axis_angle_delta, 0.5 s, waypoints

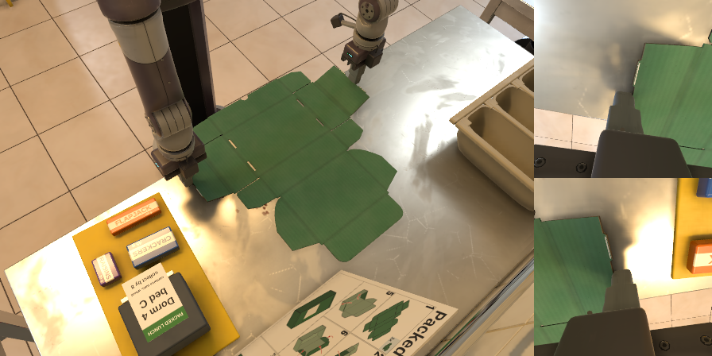R 430 -257 38, 0 -2 -100, 2 -100 2, 0. L 424 259 39, 0 2 -100, 1 -100 -2, 0. Base. Camera 839 -371 776, -36 31 -88, 60 80 4

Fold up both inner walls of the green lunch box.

right position: 0.0 -1.0 -1.6; rotation: 0.86 -0.13 -0.49 0.4
left position: 0.0 1.0 -1.6; rotation: -0.78 0.13 -0.61 0.4; gripper: 0.0
